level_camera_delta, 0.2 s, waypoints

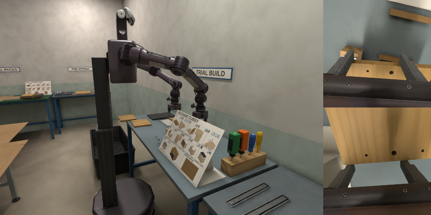R 273 428 1112, 1 100 -4, 85 1 53, 90. L 108 432 1381, -2 100 3, 85 0 52, 90. Base. Camera 556, 0 24 97, 100 0 0

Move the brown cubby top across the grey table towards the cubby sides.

R493498512504499501500 L505495488497499497500 B466539540
